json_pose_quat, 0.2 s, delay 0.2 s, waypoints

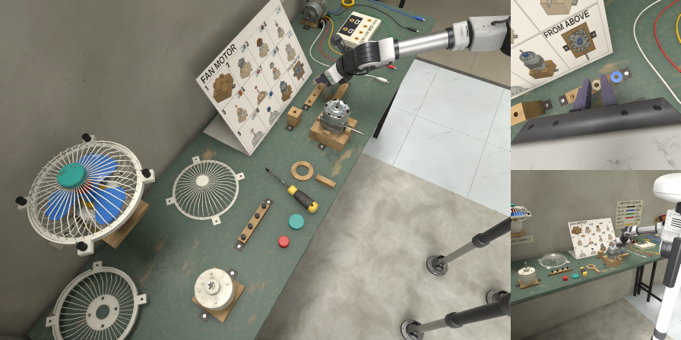R 866 -210 61, 60 -13 -79, -22 -98 0, 18. Base. Camera 563 596 913, 31 -39 -87, -84 -53 -6
{"arm": {"position": [0.866, -0.210, 0.061], "rotation": [0.034, 0.939, -0.103, 0.325], "gripper": 0.018}, "base": [0.000, 0.000, 0.000]}

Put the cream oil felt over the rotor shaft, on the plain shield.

{"arm": {"position": [0.842, -0.180, 0.146], "rotation": [0.038, 0.937, -0.104, 0.332], "gripper": 0.015}}
